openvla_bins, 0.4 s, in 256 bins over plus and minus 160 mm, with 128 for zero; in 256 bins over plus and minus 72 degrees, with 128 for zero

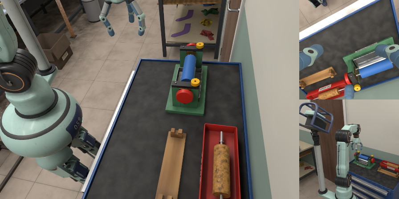R -69 -229 653, 12 67 74, 93 -34 16, 89, tips 0 -53 147, 46 26 147, -46 27 147. Base. Camera 1572, -12 -67 -74

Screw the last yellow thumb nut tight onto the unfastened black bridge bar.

done
